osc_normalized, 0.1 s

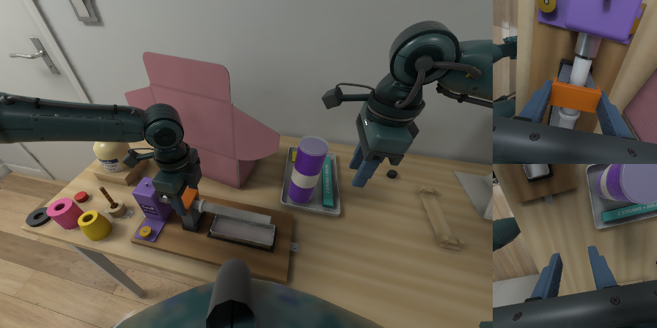R 376 -231 240, -1 0 -100, 96 -29 -1, 37. L 419 122 118, 0 0 -100, 96 -28 0, 58. Base. Head -3 44. Camera 109 -4 531, 72 -3 -70, -5 -100 0

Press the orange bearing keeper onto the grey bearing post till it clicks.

[0.000, 0.000, 0.000, 0.000, 0.000, 0.000, 0.33, 0.000, 0.002, -0.022, 0.000, 0.000, 0.000, 0.12, 0.000, 0.000, 0.000, 0.000, 0.000]
